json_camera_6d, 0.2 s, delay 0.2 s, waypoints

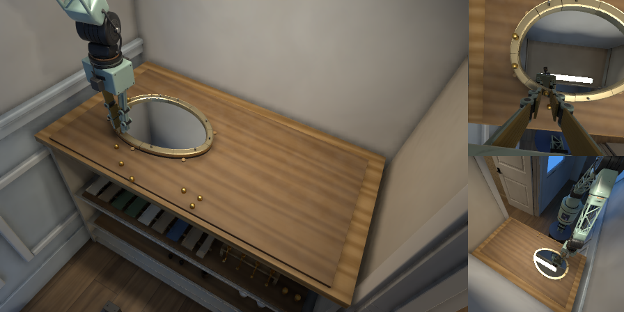R -387 -111 1061, -10 68 73, 87 42 -27, 24. Base. Camera 817, 10 -67 -73
{"arm": {"position": [-0.387, -0.111, 1.061], "rotation": [0.491, -0.605, 0.626, 0.865, 0.421, -0.272], "gripper": 0.024}, "base": [0.000, 0.000, 0.000]}

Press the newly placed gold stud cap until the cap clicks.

{"arm": {"position": [-0.387, -0.115, 1.056], "rotation": [0.487, -0.603, 0.631, 0.867, 0.419, -0.269], "gripper": 0.024}, "base": [0.000, 0.000, 0.000]}
